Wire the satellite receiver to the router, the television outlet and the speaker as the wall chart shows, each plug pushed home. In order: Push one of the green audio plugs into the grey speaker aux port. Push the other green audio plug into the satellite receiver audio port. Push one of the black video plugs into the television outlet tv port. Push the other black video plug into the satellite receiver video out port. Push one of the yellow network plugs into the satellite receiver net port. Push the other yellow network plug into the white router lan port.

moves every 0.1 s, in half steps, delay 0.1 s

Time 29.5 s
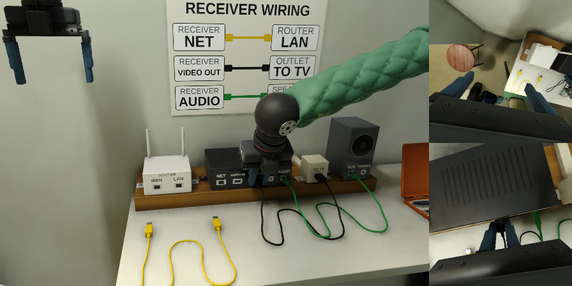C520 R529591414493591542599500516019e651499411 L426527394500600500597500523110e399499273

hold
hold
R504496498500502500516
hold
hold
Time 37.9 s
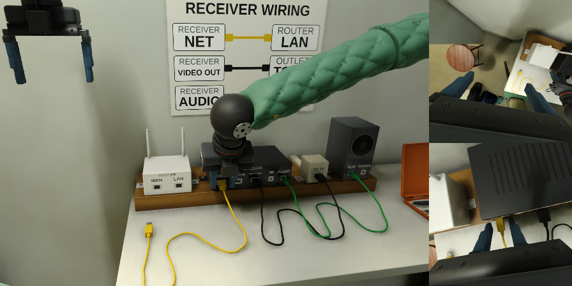C520 R507591410493591541599500516035e628499411 L426527394500600500597500523110e399499273

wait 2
R503476485
R499458470
R471462458502498501500
R440478450e424494486
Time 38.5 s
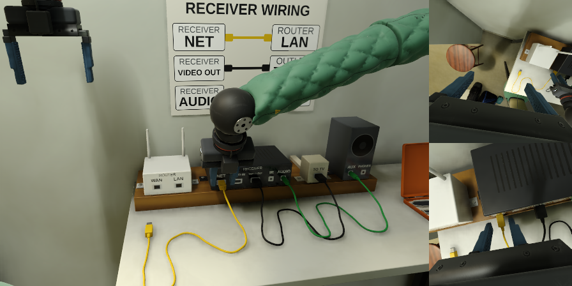C520 R507587407493591541599500516035e628496410 L426527394500600500597500523110e399499273

R422492450e408502484
R414496452500498500503e401512484
R416498453e404516484
R420496451500498500500e406516480
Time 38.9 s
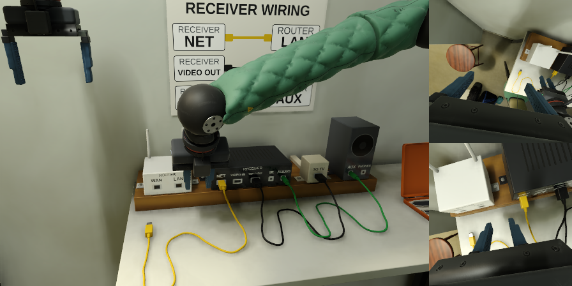C520 R491585397493591542599500517038e610495406 L426527393500600500597500523110e399499273

R424498451e411516477
R426498455499498502500
R441496466
R461498475
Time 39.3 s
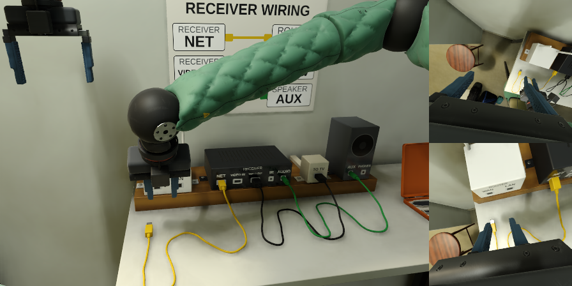C520 R473585386493591541598500518038e592496400 L426527393500600500597500523110e399499273

R482498487502498501500
R496496495
hold
hold
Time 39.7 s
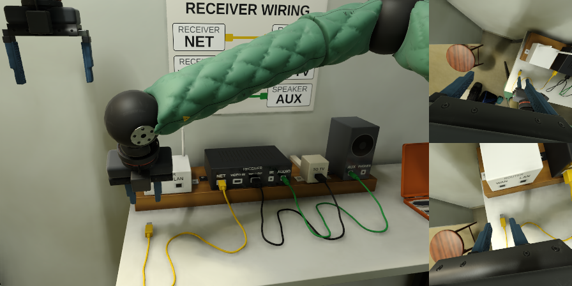C520 R467585383492591542598500519038e587497398 L426527394500600500597500523110e399498273

R503522500500502500500
R503548500500504500496
R502562501500504500500
R502562501500504500493
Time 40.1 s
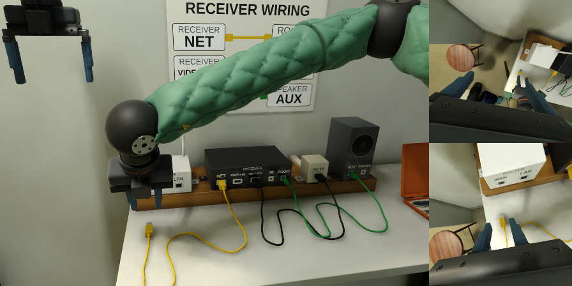C520 R467591383493591541598500518038e585500399 L426527393500600500597500523110e399499273

R504554498
R502540497
R502524497
R503512500
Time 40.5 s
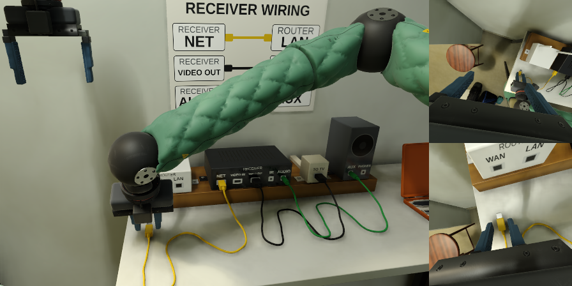C520 R467603383494591542599500516031e582506400 L426527394500600500597500523110e399499273

hold
R503498500
R501496498500500500469
hold
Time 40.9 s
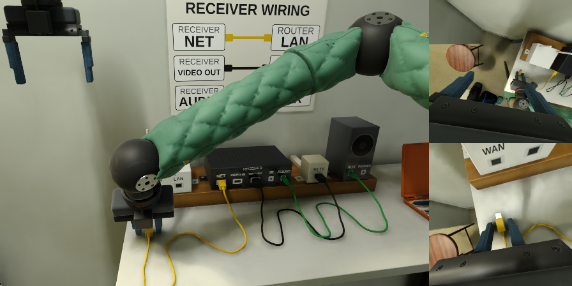C520 R467605384493591542599500516031e582508400 L426527394500600500597500523110e399499273

hold
hold
hold
hold
R506474499
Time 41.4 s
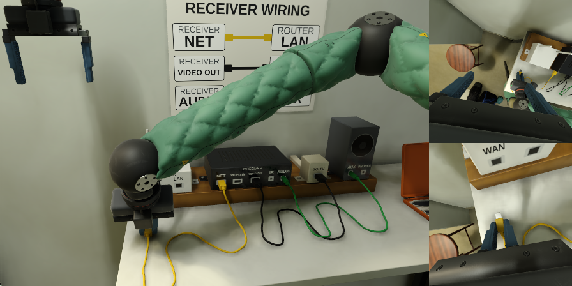C520 R467605384494591541599500516015e581508400 L426527394500600500597500523110e399499273

R510452502
R525438517
R537442534
R548458551e553486518
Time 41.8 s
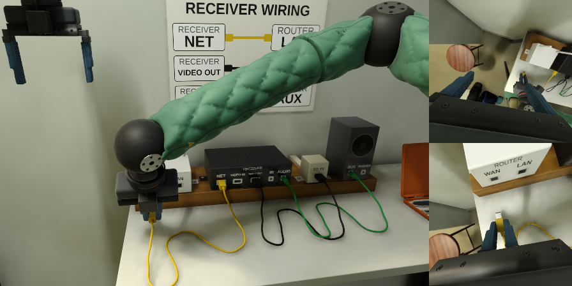C520 R470595386493591542599500516015e586503401 L426527393500600500597500523110e399499273

R551480556e552496520
R544492546500498500500
R530494531
R514496515
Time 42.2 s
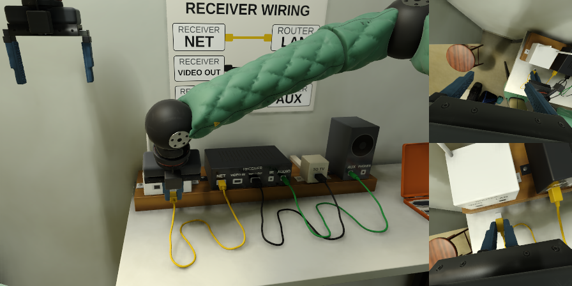C520 R480591397493591541599500517015e599500404 L426527394500600500597500523110e399499273

R506496502
hold
R503496500
hold
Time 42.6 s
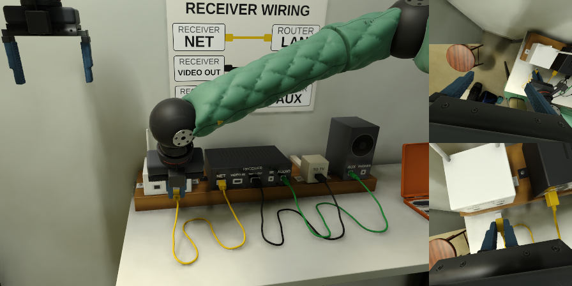C520 R481591398493591541599500517015e601500405 L426527393500600500597500523110e399499273

hold
hold
R503496500
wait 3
R507498507
R512498518502502501500
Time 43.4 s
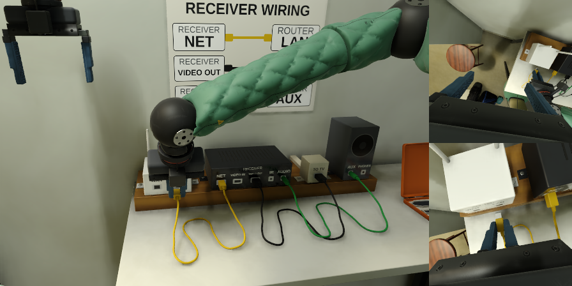C520 R481591399493591541599500517015e601500405 L426527394500600500597500523110e399499273

R508496520
R501496516
R500498514
R499498519
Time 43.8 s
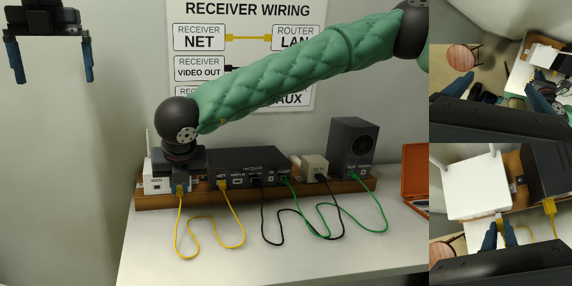C520 R482591403493591542599500516015e603500406 L426527394500600500597500523110e399499273

R499496522
R498496523
R499496522
hold
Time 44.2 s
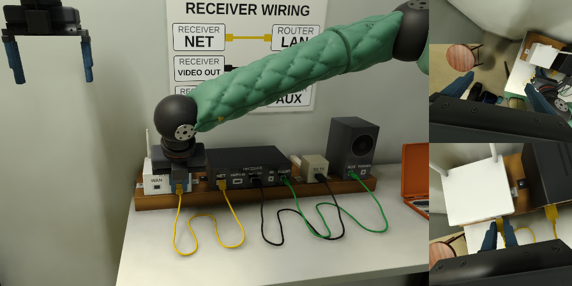C520 R481591405493591541599500516015e603501407 L426527393500600500597500523110e399499273

hold
hold
R502498504
R502498497
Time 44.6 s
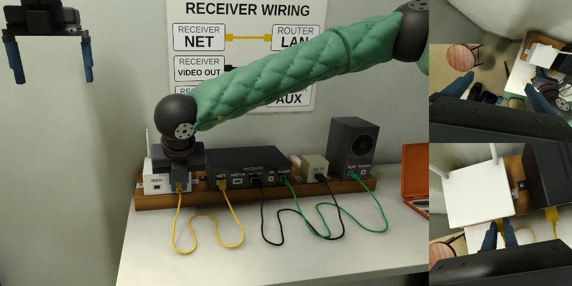C520 R481591406493591541599500517015e603502407 L426527393500600500597500523110e399499273

R503498495
R503496495500500500500
hold
hold
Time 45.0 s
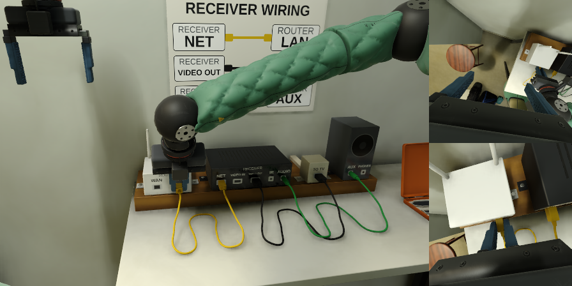C520 R481591406493590542599500517015e603501407 L426527394500600500597500523110e399499273

R505496496500500500520
hold
hold
R502496497
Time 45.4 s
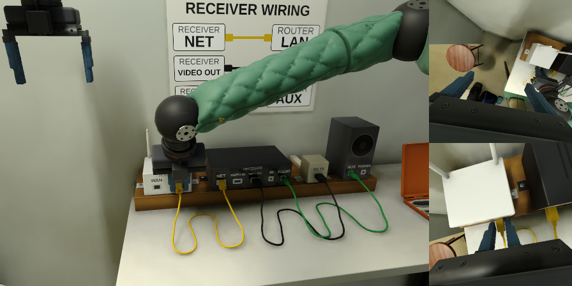C520 R481591406493590542599500517031e604501407 L426527394500600500597500523110e399499273

hold
hold
hold
hold
R505478486
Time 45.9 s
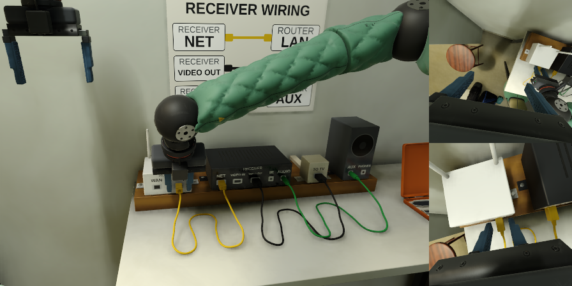C520 R481591406493591542599500517035e603501407 L426527394500600500597500523110e399499273

R508458474500500500506
R509442463
R508432454500500500513e497466483
R510428448
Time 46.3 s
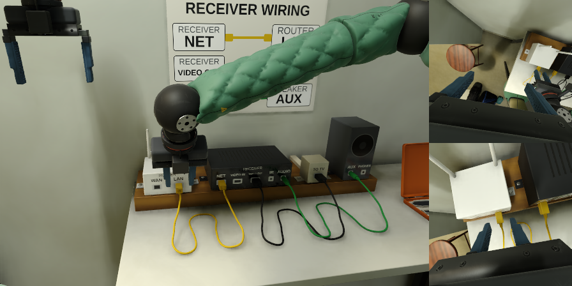C520 R482584401493591542599500517041e605496405 L426527394500600500597500523110e399499273

R512428445500500500507
R511434449
R510436451500500500504
R509452463
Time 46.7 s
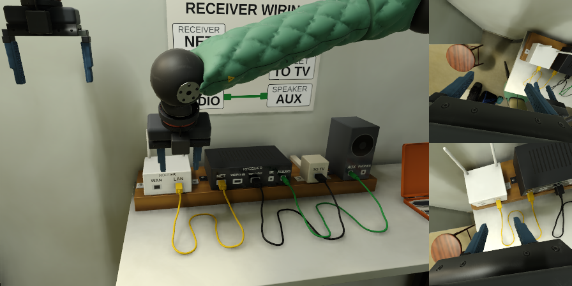C520 R484569389493590542599500517056e606486400 L426527393500600500597500523110e399499273

R507462473
R505482486
hold
hold
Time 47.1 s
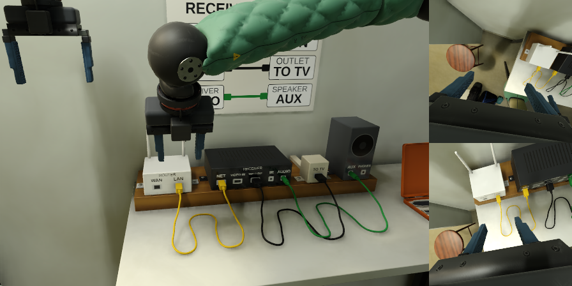C520 R485561383493590542599500517060e607482398 L426527393500600500597500523110e399499273

R501496498
hold
hold
hold
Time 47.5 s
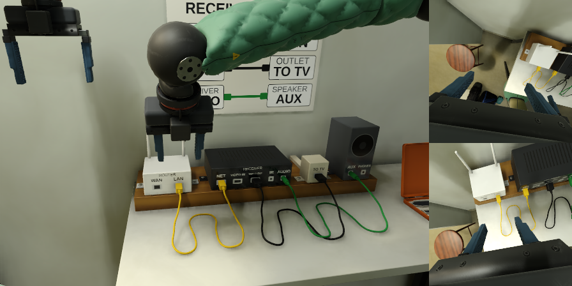C520 R485561383493590542599500517060e607482398 L426527394500600500597500523110e399499273

R502496497
hold
hold
hold
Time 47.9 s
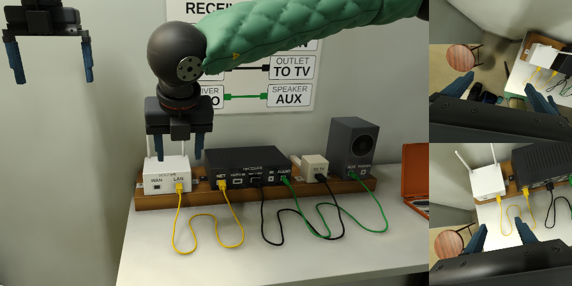C520 R485561383493590542599500517060e607482398 L426527394500600500597500523110e399499273

hold
hold
hold
hold
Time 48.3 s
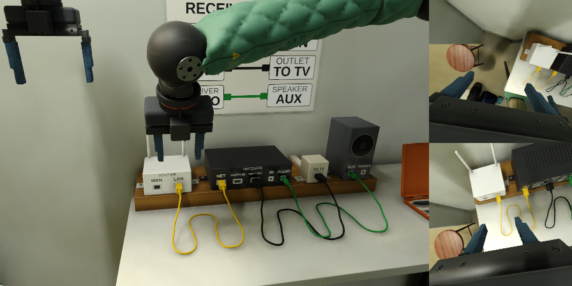C520 R485561383493590542599500517060e607482398 L426527394500600500597500523110e399499273

done
